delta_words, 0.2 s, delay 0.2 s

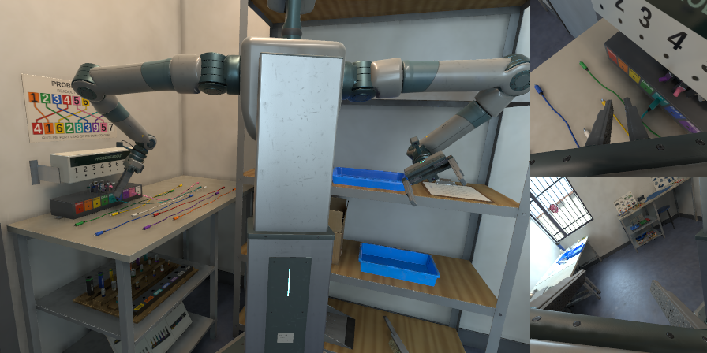R 508 188 803, -25 33 -91, -69 60 41, 128. L -630 347 1194, -41 87 -28, -57 -1 82, 22. Base. Camera 1235, 1 20 98, 100 -4 0

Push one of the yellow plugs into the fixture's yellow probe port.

R right 0 L right 6 down 11 near 20 ccw 18 B500500500
